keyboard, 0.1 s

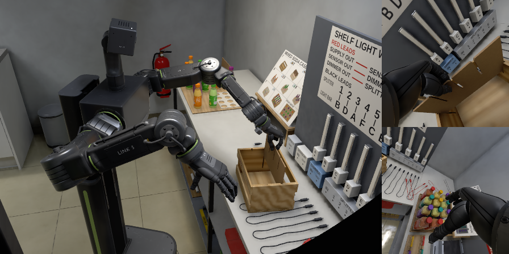R 49 554 605, 0 100 0, 97 0 -23, 81, tips 13 -10 103, 18 89 104, 3 90 105, -11 90 102, -24 88 86. L 340 791 1112, 3 100 0, -100 3 -5, 0, tips 12 -34 105, 20 -46 105, 5 -45 106, -9 -36 47, -19 -35 43. Base. Camera 1806, 0 52 85, 100 1 0

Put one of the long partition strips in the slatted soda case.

L> f17
